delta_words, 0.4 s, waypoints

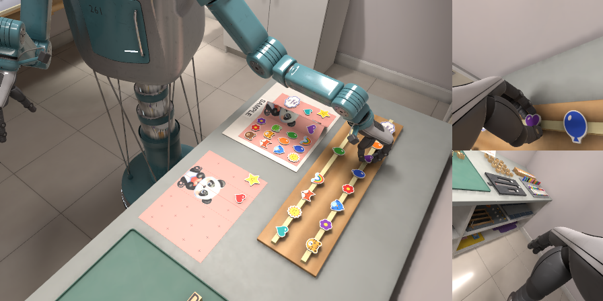R -541 610 666, 0 100 0, -32 0 -95, 96, tips 15 -12 123, 21 106 124, 4 106 125. L 412 745 665, 0 100 0, -100 0 -2, 21, tips 15 -26 124, 22 -60 125, 4 -64 126. Base. Camera 781, 0 73 68, 100 0 0

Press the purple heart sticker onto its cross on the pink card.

R right 0 L left 32 up 30 near 13 close 15t500496499i500502499m500502499 B500500500
